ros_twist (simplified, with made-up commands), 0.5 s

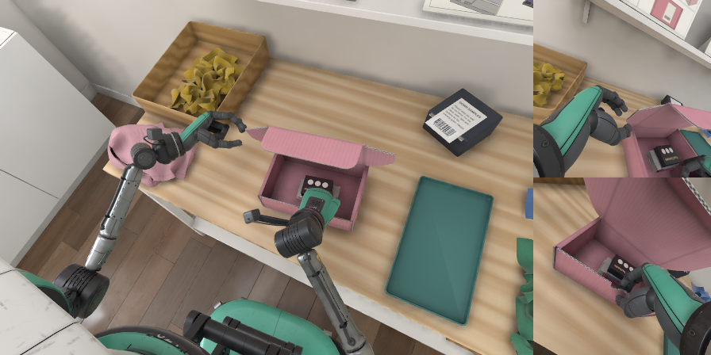R 447 -98 52, 3 1 -100, 100 0 3, 0, tips 16 43 121, 23 54 123, 7 54 123, -10 43 56, -22 42 51. L 555 116 157, 18 -87 -46, -98 -15 -10, 24, tips 16 -29 123, 23 -68 125, 6 -67 124, -10 -40 65, -21 -40 59. Base. Camera 213 -214 776, 36 32 -88, 34 -92 -19

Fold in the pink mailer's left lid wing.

right_twist: {linear: {x: 0.000, y: 0.000, z: 0.000}, angular: {x: 0.00, y: 0.00, z: 0.00}}
right_gripper: {position: 0.000}
right_thumb: {thumb_x: 0.000, thumb_y: 0.000, thumb_z: 0.000}
right_index: {index_x: 0.000, index_y: 0.000, index_z: 0.000}
right_middle: {middle_x: 0.000, middle_y: 0.000, middle_z: 0.000}
right_ring: {ring_x: 0.000, ring_y: 0.000, ring_z: 0.000}
right_little: {little_x: 0.000, little_y: 0.000, little_z: 0.000}
left_twist: {linear: {x: 0.009, y: -0.037, z: 0.005}, angular: {x: -0.01, y: -0.07, z: 0.14}}
left_gripper: {position: 0.014}
left_thumb: {thumb_x: 0.000, thumb_y: -0.015, thumb_z: 0.000}
left_index: {index_x: 0.001, index_y: 0.009, index_z: 0.002}
left_middle: {middle_x: 0.000, middle_y: 0.012, middle_z: 0.001}
left_ring: {ring_x: 0.000, ring_y: 0.000, ring_z: 0.000}
left_little: {little_x: 0.000, little_y: 0.000, little_z: 0.000}
cmd_vel: {linear: {x: 0.000, y: 0.000}, angular: {z: 0.000}}
